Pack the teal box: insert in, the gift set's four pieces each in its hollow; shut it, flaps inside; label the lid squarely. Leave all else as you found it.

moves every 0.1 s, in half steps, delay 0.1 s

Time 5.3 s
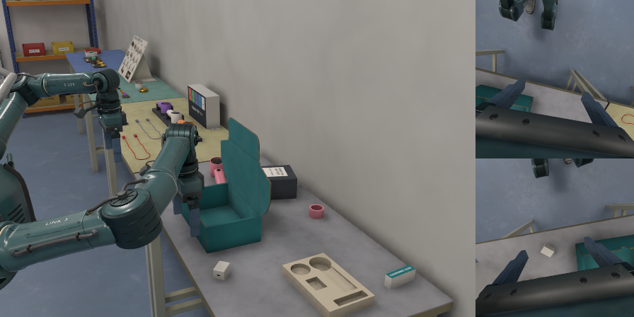C521 R466640500501600501457500590110e452597426 L406625576500600500457500590110e337582601

hold
R500496500 L500496500
R500488500e500488500 L500488500e500488500
R500478500e500478500 L500478500e500476500
R500468500e500468500 L500468500e500466500
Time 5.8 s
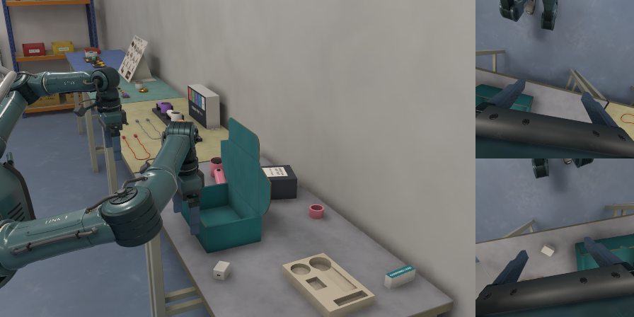C521 R466638500501600501457500590110e452596426 L406623576500600500457500590110e337581601

R500460500e500462500 L500460500e500462500
R500452500e498456501 L500452500e502458499
R500452500e498456501 L500452500e502458499
R500458500e500460500 L500458500e500460500
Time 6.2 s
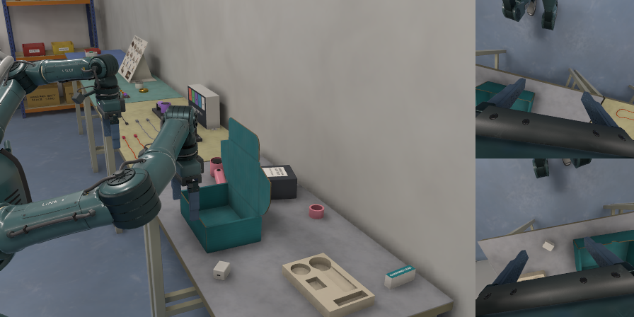C521 R466628500501600501457500590110e452585426 L406612576500600500457500590110e337570601

R500460500e500460500 L500460500e500460500
R500460500e500460500 L500460500e500460500
R500458500e500458500 L500458500e500460500
R500462500e500460500 L500462500e500460500
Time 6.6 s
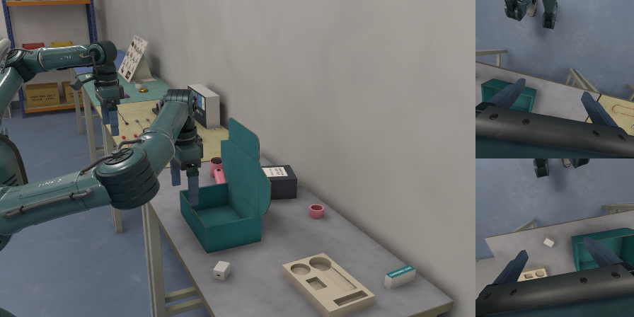C521 R466620500501600501457500590110e452578426 L406604576500600500457500590110e337564601

R500462500e500462500 L500462500e500460500
R500462500e500460500 L500462500e500460500
R500460500e500460500 L500460500e500460500
R500462500e500462500 L500462500e500462500
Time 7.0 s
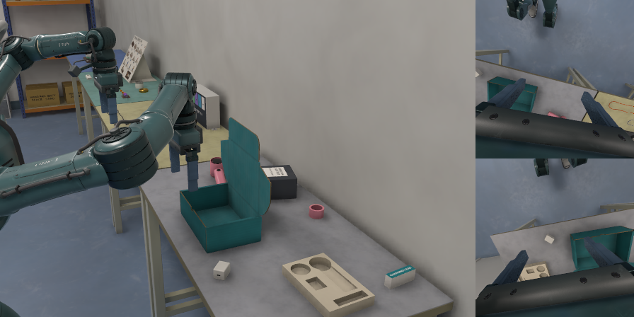C521 R466610500501600501457500590110e452567426 L406594576500600500457500590110e337552601

R500462500e500462500 L500462500e500462500
R500462500e500462500 L500462500e500462500
R500462500e500462500 L500462500e500462500
R500464500e500462500 L500464500e500462500
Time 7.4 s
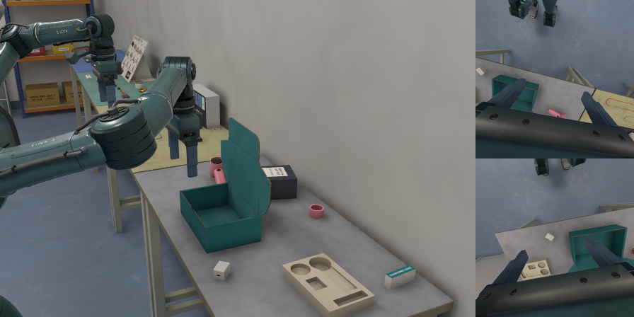C521 R466602500501600501457500590110e452561426 L406587576500600500457500590110e337546601

R500462500e500462500 L500462500e500462500
R500460500e500462500 L500460500e500462500
R500464500e500462500 L500464500e500462500
R500468500e502464499 L500468500e501462502
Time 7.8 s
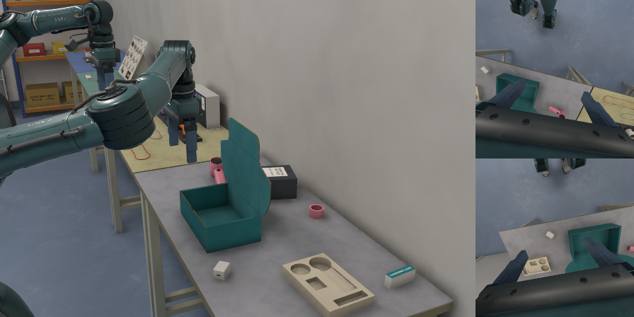C521 R466594500501600501457500590110e452553426 L406578576500600500457500590110e337538601

R500476500e502468499 L500476500e499466503
R500486500e502480499 L500486500e498480501
hold
hold
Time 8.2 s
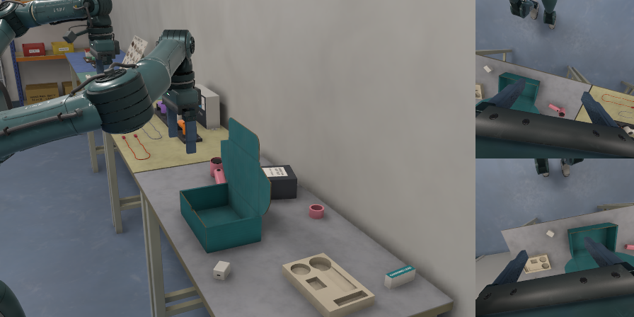C521 R466590500501600501457500590110e452546426 L406574576500600500457500590110e337531601

hold
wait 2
L502500499
L504502495497500499500
L506504487492498498500
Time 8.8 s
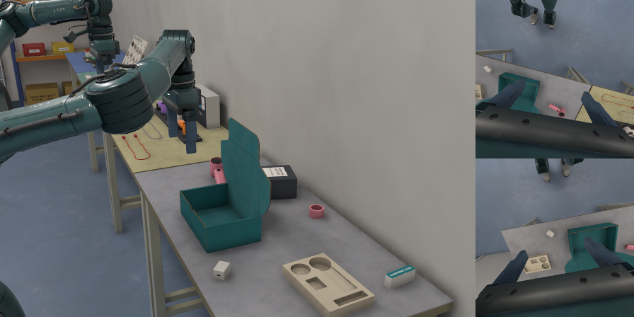C521 R466590500501600501457500590110e452546426 L406574576500600500457500590110e337531601

L510506478488496496500
L516510469482494494500
L520510460475494494500e505504501
L524510451470492493500e505504501
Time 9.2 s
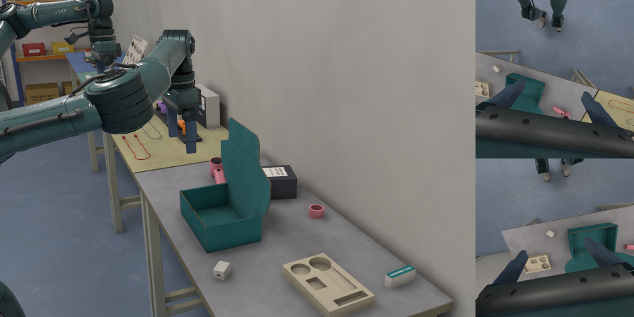C521 R466590500501600501457500590110e452546426 L409576570504599489454512588110e338533602

L530508442465486493500e508510505
L533504435459482494500e510514505
L539498430454480493500e509518506
L544492429449476493500e509520506
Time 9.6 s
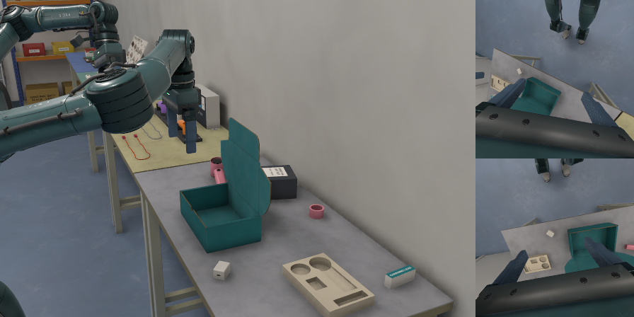C521 R466590500501600501457500590110e452546426 L416577557511592462446538575110e340535603

L549484431446470495500e509518506
L554474435441464498500e509520506
L559466443437460501500e509524506
L569462456433454505500e510528508
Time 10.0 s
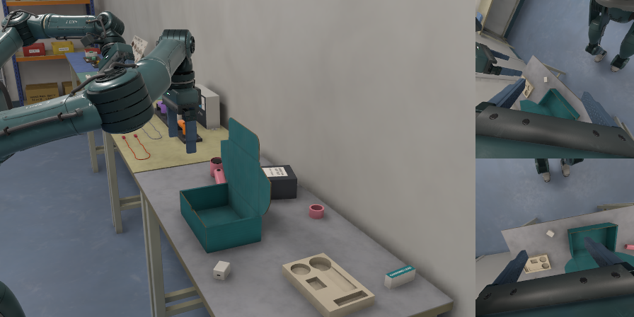C521 R466590500501600501457500590110e452546426 L426574544524573435435561545110e342538604

L577458472431448509500e511528507
L583460494429442515500e507526508
L586468518428440520500e509528506
L588482541428436525500e509532506
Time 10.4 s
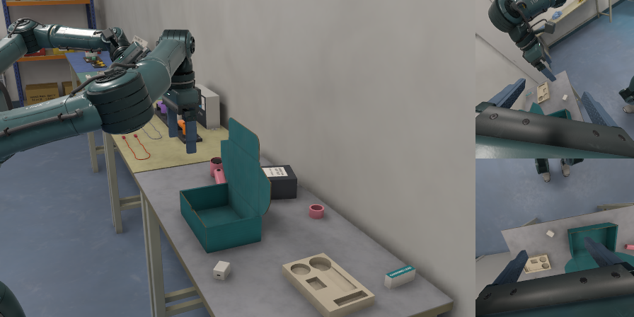C521 R466589500501600501457500590110e452546426 L444564538553533422425561475110e345545605

L587502562429432529500e507536508
L582522581430428535500e509536506
L571548598433428540500e508532505
L556574609434426542500e505532504
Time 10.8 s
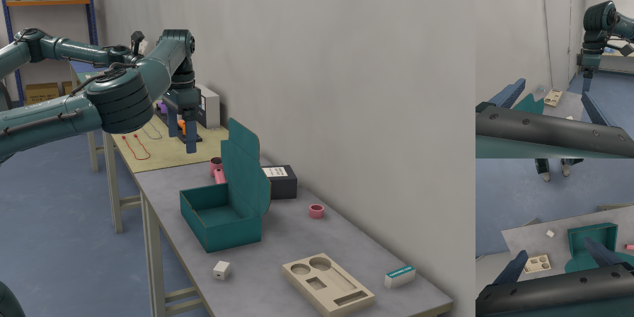C521 R466589500501600501457500590110e452546426 L463567553583513446444514418110e347552607

L539598614437424547500e505536504
L518614611443426549500e508532502
L498624604447426551500e505528501
L481620593450426549500e513528499
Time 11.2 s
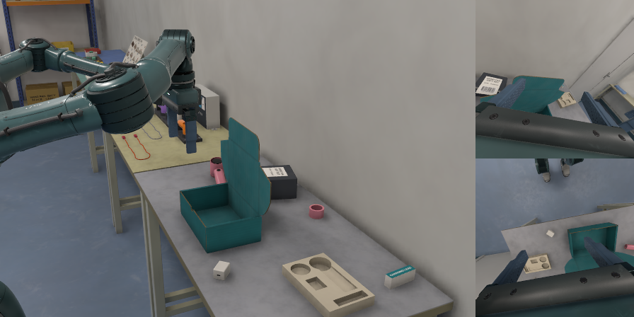C521 R466590500501600501457500590110e452546426 L470589577595530488501462408110e348559607

L469610577456432547500e517520497
L460596566461434544500e519518496
L454582551468438543500e522514494
L455562537470442539500e522514494
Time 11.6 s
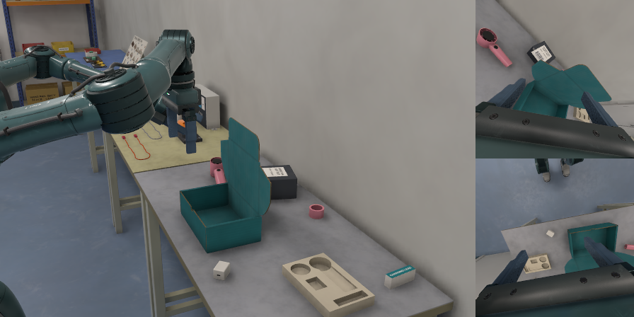C521 R466590500501600501457500590110e452546426 L462612593576562518559446440110e352563606

L454548525472444535500e525512492
L456534512476450533500e525508492
L458520504479456531500e525506492
L461510498480460529500e525504492
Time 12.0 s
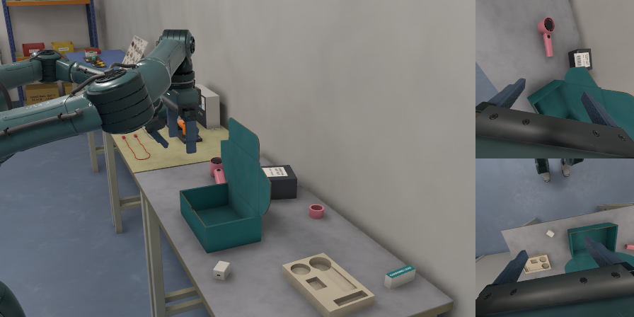C521 R466589500501600501457500590110e452546426 L452621597547584528588457481110e357566605

L465506493482464525500e523504491
L469500488484470524500e524502490
L473498486487474522500e518504491
L475494485488478519500e516504492
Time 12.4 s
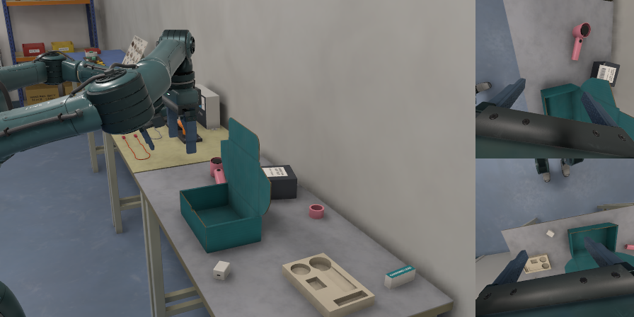C521 R466589500501600501457500590110e452546426 L445622595523594525596474509110e362566603

L479494485490482515500e515500493
L484494489493488511500e513498494
L489496493495492510500e507504496
L492498495497494507500
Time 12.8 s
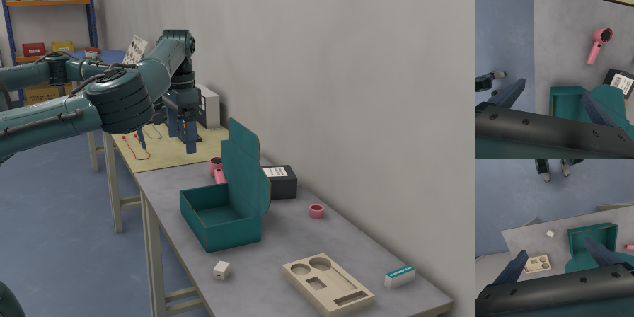C521 R466590500501600501457500590110e452546426 L441621593510597521596485522110e363567602

hold
L499500498
hold
hold
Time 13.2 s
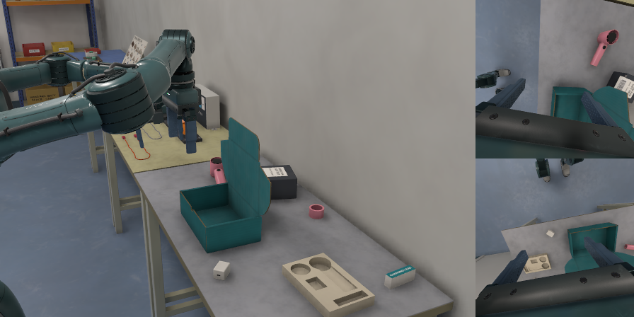C521 R466590500501600501457500590110e452546426 L440621592507598520596488525110e364567601

hold
B503500501
B513501504
B528503509
B541504514
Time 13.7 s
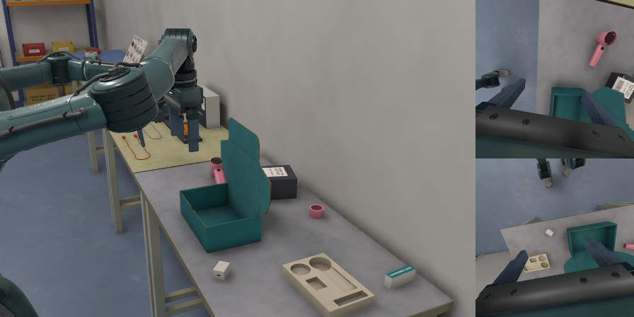C521 R470589504501600501456500590110e458546431 L443620596507598520596488526110e367567605

B551505517
B557505519
B559506519
B557506519
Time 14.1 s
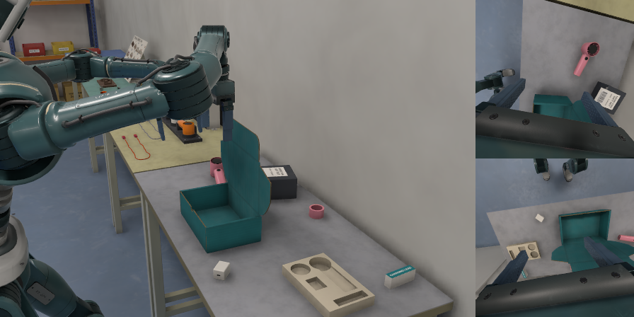C521 R489590524501600501451500587110e481546450 L457621614506598521594488531110e381567618

B551505517
B542504514
L498496497500500500500 B530503510
B516501505
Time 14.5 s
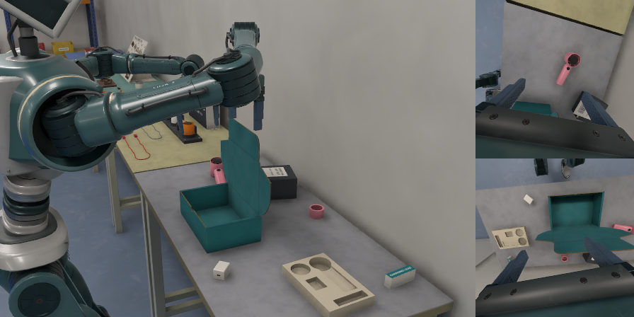C521 R504590541500600500447500585110e498546466 L468621629504598520593488535110e391567630

hold
hold
hold
hold
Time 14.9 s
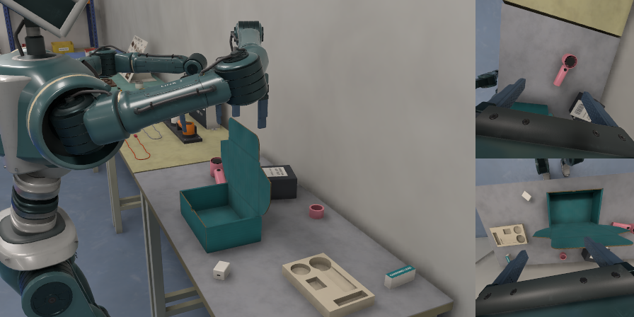C521 R504589541501600501447500585110e499546466 L468620629505598521593488535110e392567630

hold
hold
hold
R501490497 L504512502500502500495
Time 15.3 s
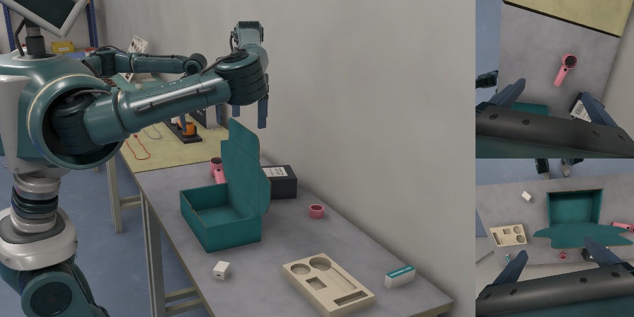C521 R504590542501600501447500585110e499546466 L468621630505598521593488535110e392567630

R505482492500500500495 L509526506500504500484
R509490480 L514542512500506500500
R515508467500502500490 L519554516500510500482
R523532453 L525570518500512500500
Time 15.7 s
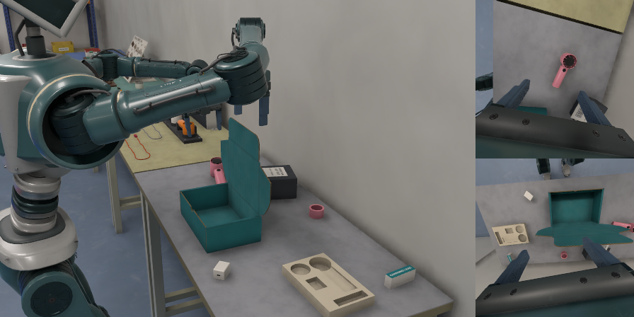C521 R506588538501600501448500585096e500546463 L471629632505598520594489531085e394571630

R528552446500504500489 L526578519500512500478
R531566439 L526580519500514500500
R533574435498504501490 L527578521500514500483
R534578437 L523572519499512498500
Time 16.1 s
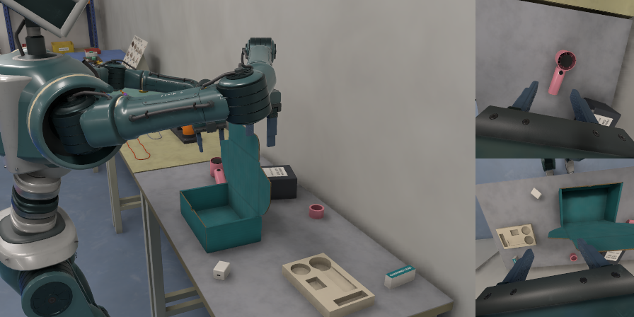C521 R513602525500600501450500586077e500554450 L477647637507598519597489521054e400579626

R537578441500502500491 L521564515501510497493
R538578442500504500500 L516546511502508499500e521516485
R538578442500504500491e492528460 L510530508
R537580445e491526461 L505514504500502500500
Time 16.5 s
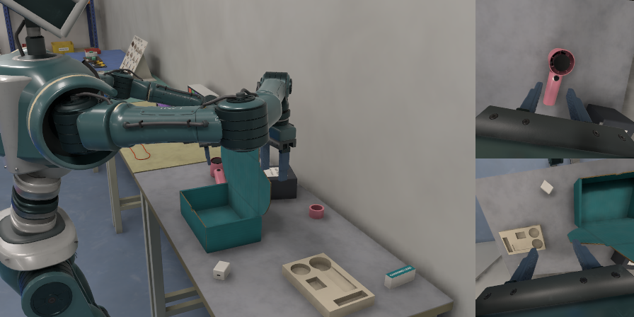C521 R521619512500600501452500588059e499561439 L481657640508598519598489515047e404584622

R536580448500504500491e492528467
R536584448e493526474
R534582449499502498491e492526479
R534582449499504498500
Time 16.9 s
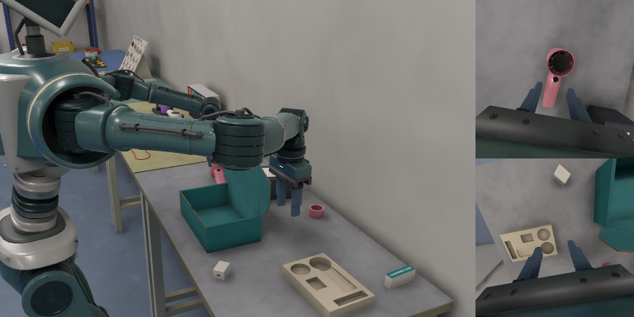C521 R528635501500600500453500588046e498566434 L480658640508598519598489515047e404584622

R536580450500504500492
R533576454
R529570459500502500500
R523552468500502500497
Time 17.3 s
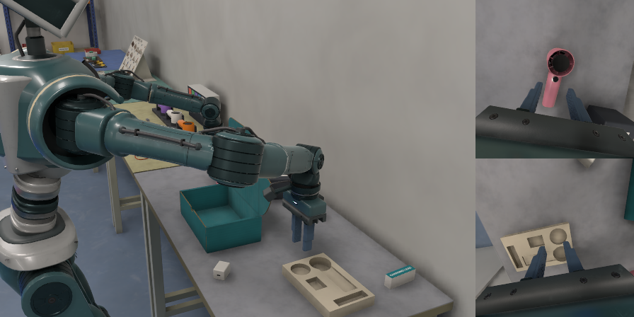C521 R537655490500600500456500590034e496574431 L481658640509598519598489515047e404584622

R514532480
R506516491
hold
R500500500
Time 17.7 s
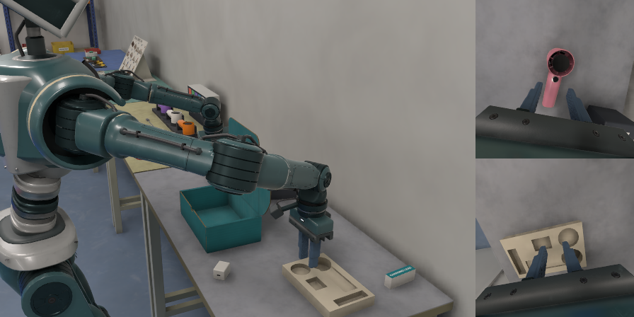C521 R539659487500600500456500590031e496575431 L481658640508598519598489515047e404584622

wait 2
R503512501
R505526501499502498500
R504534502
R503534501
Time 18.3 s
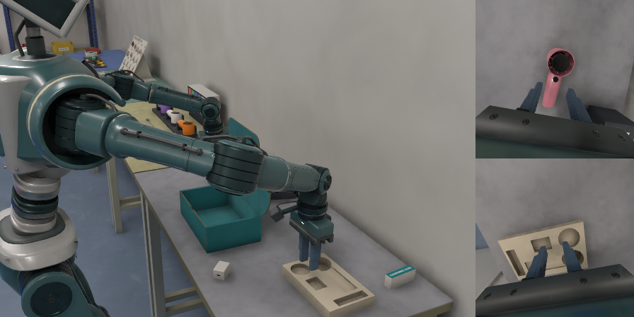C521 R539663487500600500457500590031e496578433 L481658640508598519598489515047e404584622

R500530500
R502528499502500499497
R500526500
R501522502500500500497
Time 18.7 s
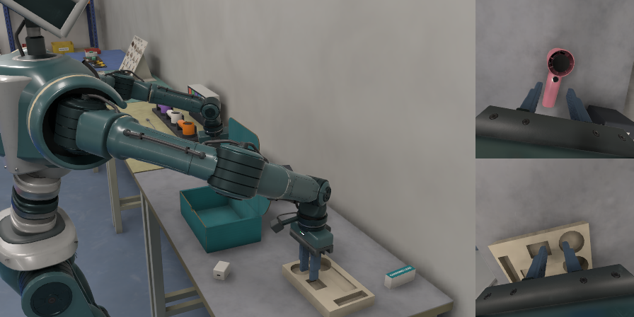C521 R539670487501600500457500590028e496581435 L481658640508598519598489515047e404584622

R501514502500500500497
hold
R500500500500500500497
hold
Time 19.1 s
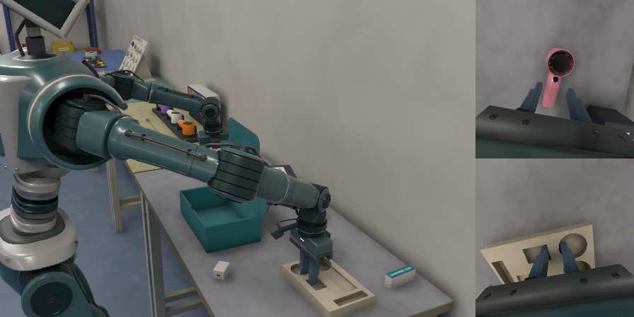C521 R539672488501600501457500590025e496582436 L481658640508598519598489515047e404584622

R500500500500500500497
hold
R502500499500500500497
hold
R500500500
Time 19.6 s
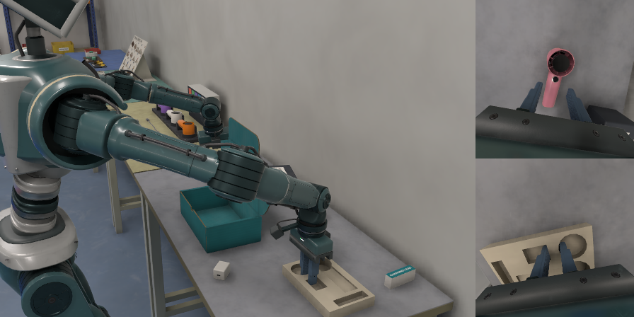C521 R540672488500600501457500590021e496582436 L481658640508598519598489515047e404584622

R498496501
R497484499499500498497
R494470501
R476460507500500500497
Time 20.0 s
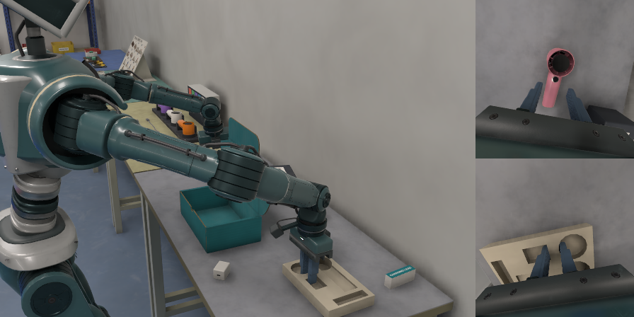C521 R539670488501600500457500590020e496580434 L481658640508598519598489515047e404584622

R456454512
R434456519500502500500
R417458525e493476476
R411464526e495480484
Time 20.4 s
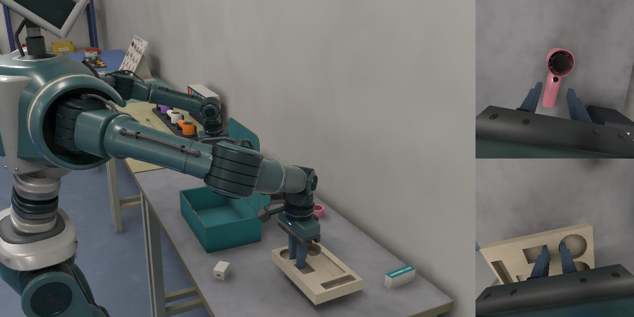C521 R530661490501600501457500590020e495576429 L481658640508598519598489515047e404584622

R408468530500502500500e498488492
R409472534e501494502
R413470541e507496515
R420472553501502502500e514496531
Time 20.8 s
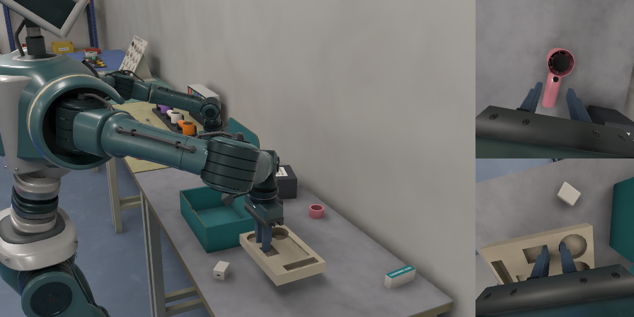C521 R508653498501600500458500591020e495573428 L481658640508598519598489515047e404584622

R428476567
R440478578500502500500
R451480586
R457484591
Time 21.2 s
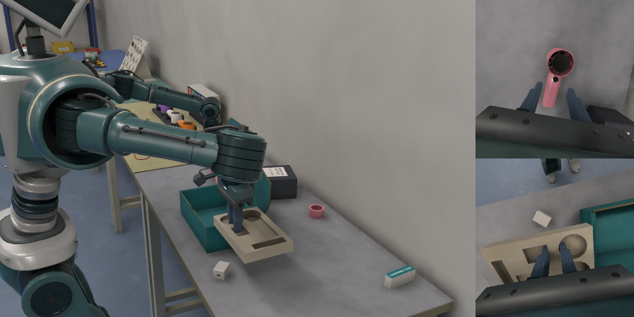C521 R492648513501600500460500591020e500573443 L481658640508598519598489515047e404584622

R460486592
R461488594500502500500
R463488597
R464490594e493500600
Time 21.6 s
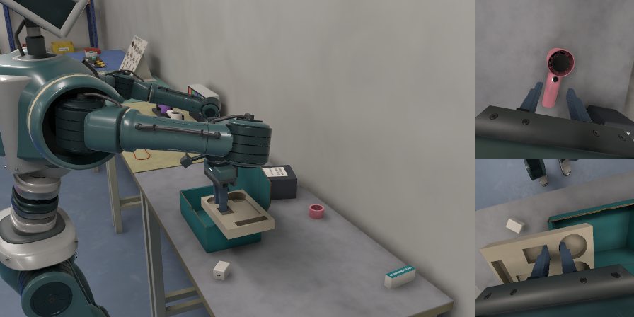C521 R484645534501600500461500592020e502575465 L481658640508598519598489515047e404584622

R464492594501502502500e486500600
R467496592e480504594
R471502588
R479512569502500499500
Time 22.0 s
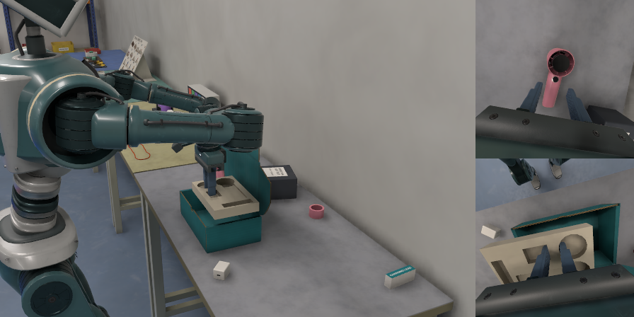C521 R477643552500600500462500592020e499575481 L480658640508598519598489515047e404584622

R484522547
R493528527
R498528513
R499518503
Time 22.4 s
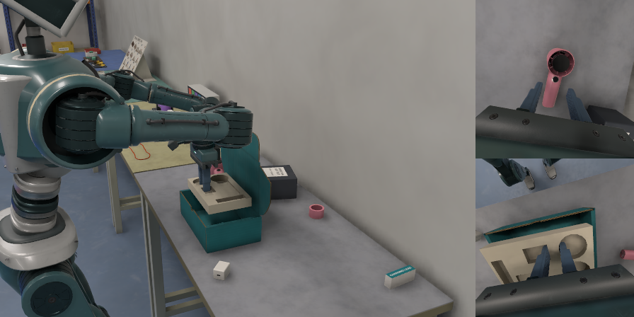C521 R473647563501600500462500592020e494578492 L480658640508598519598489515047e404584622

hold
hold
hold
hold
R498512501
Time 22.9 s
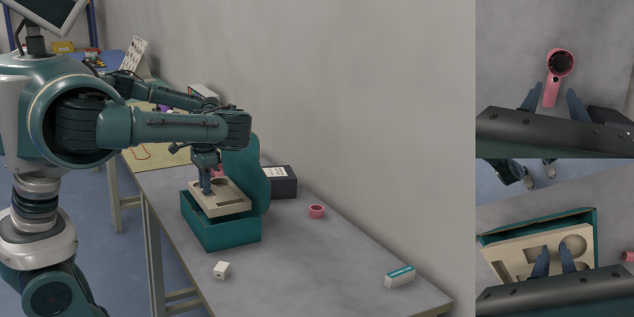C521 R473650564501600501462500592020e494579493 L481658640508598519598489515047e404584622

R497528499498500501500
R496546498498500501497
R499556498
R502560499
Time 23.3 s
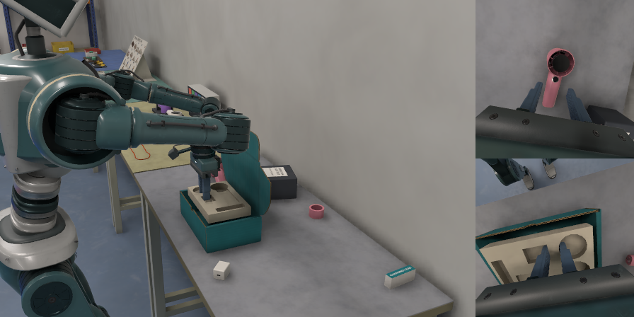C521 R472657564500600500462500592020e492584493 L481658640508598519598489515047e404584622

R500556500
R499542498
R500528500
R500522500
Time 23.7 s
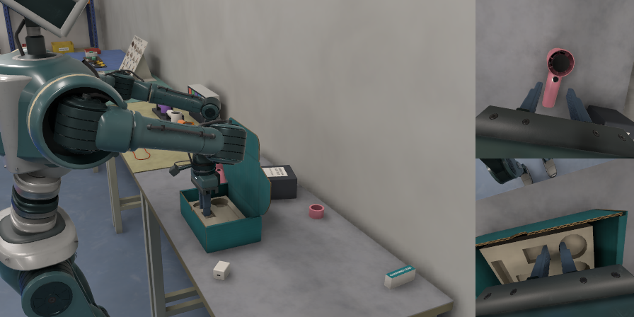C521 R472668564500600500462500592020e490589494 L481658640508598519598489515047e404584622

R500518500
hold
R500502500
hold
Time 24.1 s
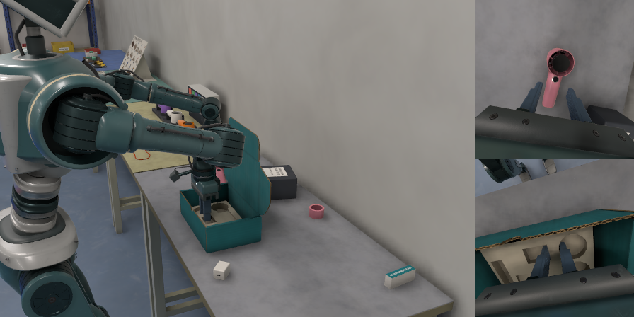C521 R472671564500600500462500592020e490590495 L481658640508598519598489515047e404584622

hold
R500500500500500500508 L503512501
R500498500 L505526501
L504534500502500499500
R500498500 L503534501
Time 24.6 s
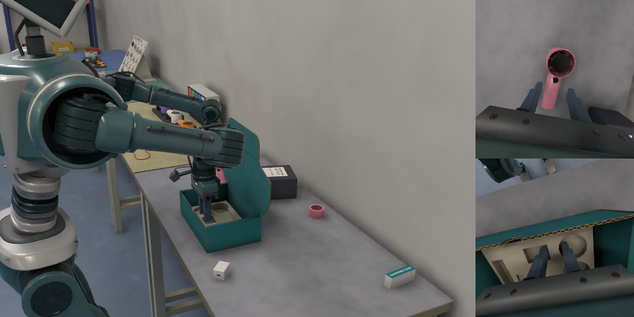C521 R472671564500600500462500592028e490590495 L481662640509598519598489515047e406586620

R500498500 L502530499
L502528499499500498495
L500528500
L500522500500500500495
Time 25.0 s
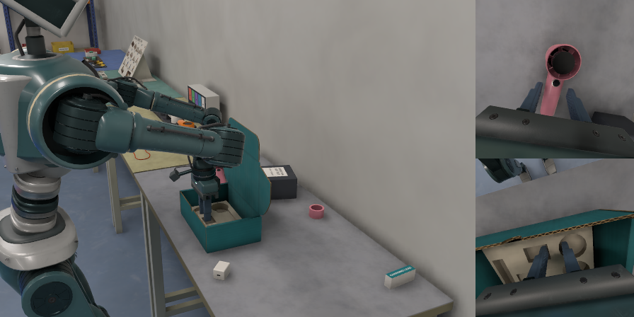C521 R472671564500600500462500592028e490590495 L481668640509598519598488515042e407590618

L500512500
L500504500500500500495
hold
L500500500500500500495
